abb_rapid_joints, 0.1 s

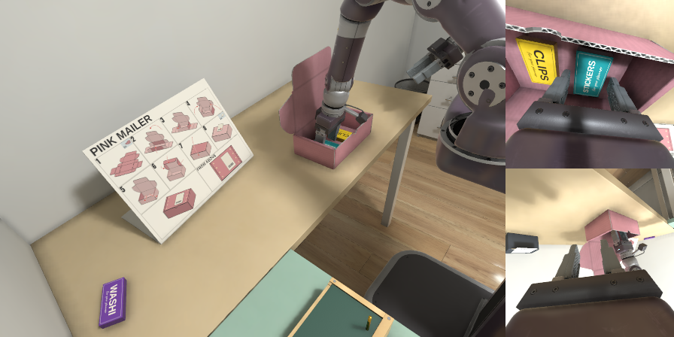R joints 52 34 30 117 -97 -51 -2, 353 -280 158, 54 57 -62, -72 69 0, 40. L joints -22 51 27 85 -27 9 51, 471 39 32, 17 1 -98, -5 100 0, 69. Torso joints 758. Base. Camera 12 692 605, 62 -46 -64, -68 -72 -15
T_ROB_R: MoveAbsJ [51.7,34.4,29.9,117.3,-96.6,-51.3,-2.2], vmax, fine, tool0;
T_ROB_R: g_MoveTo 40.2;
T_ROB_L: MoveAbsJ [-22.1,50.9,26.9,84.7,-26.7,9.3,51.2], vmax, fine, tool0;
T_ROB_L: g_MoveTo 69.4;
Set_torso [757.6];
Set_base [0.0,0.0,0.0];

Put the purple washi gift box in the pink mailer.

T_ROB_R: MoveAbsJ [51.7,34.4,29.9,117.3,-96.6,-51.3,-2.3], vmax, fine, tool0;
T_ROB_L: MoveAbsJ [-22.0,43.8,23.0,92.5,-20.0,12.2,44.3], vmax, fine, tool0;
